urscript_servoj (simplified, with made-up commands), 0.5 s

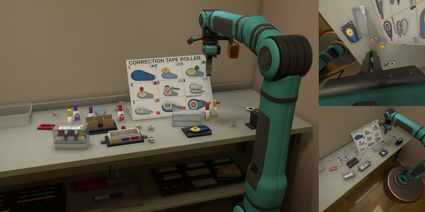R joints 22 -8 99 0 88 102, 536 -195 241, 0 0 -100, 82 -57 0, 8. Camera -516 823 661, 76 -54 -37, -58 -81 -1
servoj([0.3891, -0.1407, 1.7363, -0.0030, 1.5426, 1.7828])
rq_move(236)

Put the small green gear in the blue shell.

servoj([0.2717, -0.2803, 1.9784, 0.0007, 1.4448, 1.8997])
rq_move(255)
